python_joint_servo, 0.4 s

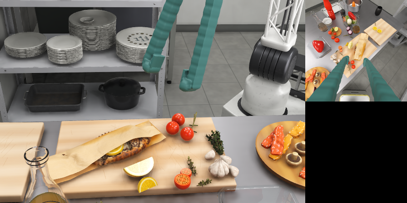R joints -5 3 99 -4 57 11, 800 37 177, 36 -3 -93, -7 -100 1, 83. Torso joints 190. Camera 1387 453 573, -65 -52 -55, -64 77 4
arm.servo_j([-0.084, 0.047, 1.725, -0.074, 1.002, 0.186])
arm.gripper.move(0.083)
torso.move(0.190)

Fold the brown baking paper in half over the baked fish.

arm.servo_j([-0.109, -0.032, 1.734, -0.076, 1.060, 0.209])
arm.gripper.move(0.126)
